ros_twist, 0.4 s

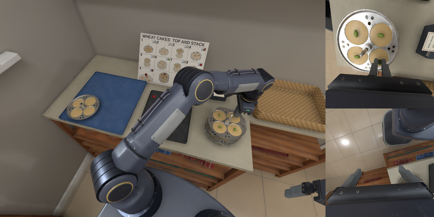R 243 -316 266, 0 0 -100, 0 100 0, 110. L 572 -104 124, 0 0 -100, 96 28 0, 10. Base. Head 27 54. Camera 38 31 739, 52 27 -81, 45 -89 0

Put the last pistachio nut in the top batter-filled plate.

right_twist: {linear: {x: 0.000, y: 0.000, z: 0.000}, angular: {x: 0.00, y: 0.00, z: 0.00}}
right_gripper: {position: 0.110}
left_twist: {linear: {x: -0.008, y: 0.000, z: -0.017}, angular: {x: 0.00, y: 0.00, z: 0.00}}
left_gripper: {position: 0.007}
cmd_vel: {linear: {x: 0.000, y: 0.000}, angular: {z: 0.000}}
head: {pan: 0.00, tilt: 0.00}
